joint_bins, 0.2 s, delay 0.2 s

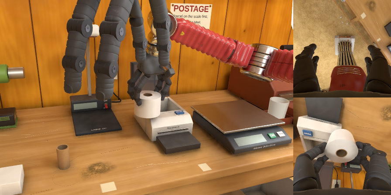R joints 81 51 -57 93 -111 105 155, 595 -358 953, 19 -11 -98, 50 86 1, 70, tips 19 -45 147, 18 42 147, -18 41 147, -18 -43 147. L joints 131 26 -88 96 -56 103 -15, 428 70 1166, 0 0 -100, 0 -100 0, 126, tips 18 74 147, 18 -74 147, -18 -74 147, -18 74 147. Torso joints 357. Camera 282 330 1243, 39 -85 -36, -90 -43 3

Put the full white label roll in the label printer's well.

127 135 130 114 125 124 125 111 128 128 128 128 128 128 128 128 128 128 128 128 128 128 128 128 128 128 128 255 128 128 128 128 128 128 128 128 128 128 128 128 128
